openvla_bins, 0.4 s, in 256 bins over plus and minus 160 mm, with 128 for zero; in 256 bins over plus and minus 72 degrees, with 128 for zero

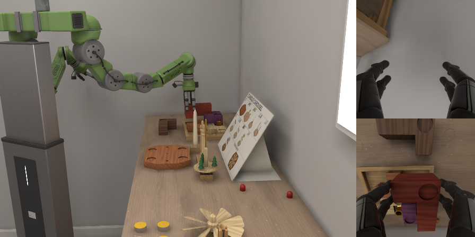R 64 -69 2095, 5 96 27, -6 -27 96, 92, tips 18 -53 148, 18 55 147, -18 55 147, -18 -54 148. L -519 -249 2269, 42 44 79, -85 -12 52, 112, tips 18 64 147, 18 -64 147, -18 -64 147, -18 64 146. Base. Camera 638, -2 -96 -27

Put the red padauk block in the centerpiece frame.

128 135 131 128 128 128 157 128 128 128 128 128 128 128 128 128 128 128 128 128 128 128 128 128 128 227 128 128 128 128 128 128 128 128 128 128 128 128 128 128 128
